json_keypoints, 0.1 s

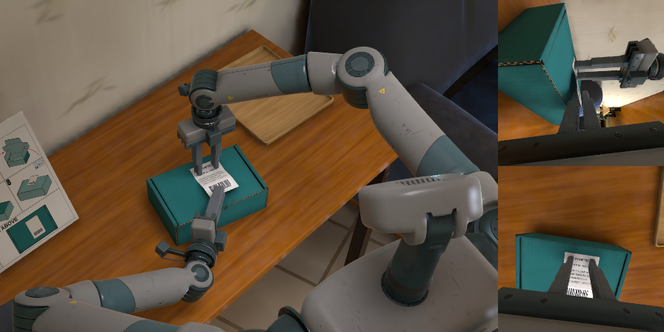R 711 -16 93, 0 0 -100, 1 -100 0, 34. L 616 1 100, 76 -65 -10, 13 -1 99, 9. Base. Camera -269 496 1420, 54 -35 -77, -50 -87 5
{"right": {"points": [710.0, -16.1, 212.7, 710.4, 11.0, 92.6, 710.7, -43.4, 92.7]}, "left": {"points": [525.2, 78.4, 112.4, 617.8, 0.8, 114.5, 614.2, 1.0, 86.1]}, "base": [0.0, 0.0, 0.000]}

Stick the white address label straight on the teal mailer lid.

{"right": {"points": [710.3, -16.1, 208.8, 710.8, 10.9, 88.7, 710.6, -43.5, 88.8]}, "left": {"points": [523.8, 79.4, 113.5, 616.6, 1.8, 116.3, 612.8, 2.1, 86.5]}, "base": [-0.1, 0.1, 0.000]}
